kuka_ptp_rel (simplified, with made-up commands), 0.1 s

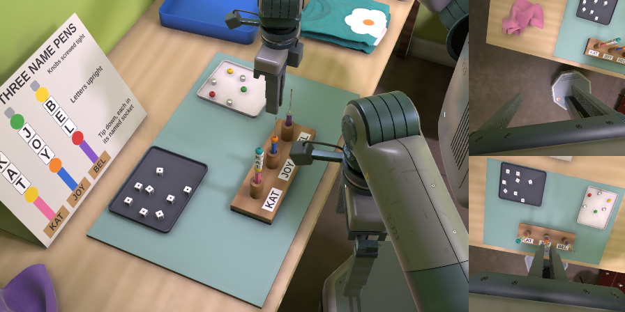R joints 119 30 -104 122 -68 78 -73, 463 -96 222, 0 0 -100, -34 -94 0, 14. L joints 132 62 -94 133 127 -101 73, 363 300 332, 0 0 -100, 0 -100 0, 128. Torso joints 624. Base. Camera 513 771 1098, 2 -64 -77, -100 -3 0

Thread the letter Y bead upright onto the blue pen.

R: PTP_REL {A1 -0.36, A2 -0.25, A3 -0.23, A4 0.68, A5 -0.60, A6 -0.57, A7 0.86}
R: GRIP(10.0)
